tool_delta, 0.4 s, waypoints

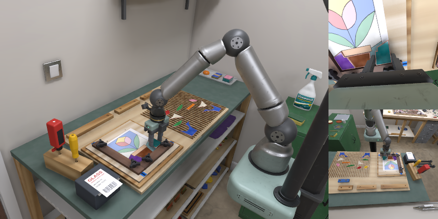R 19 703 895, 0 100 0, 67 0 74, 47. Base. Camera 762, 4 51 86, 100 -8 0

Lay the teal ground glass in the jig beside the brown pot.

R501500511500500500515 B500500500
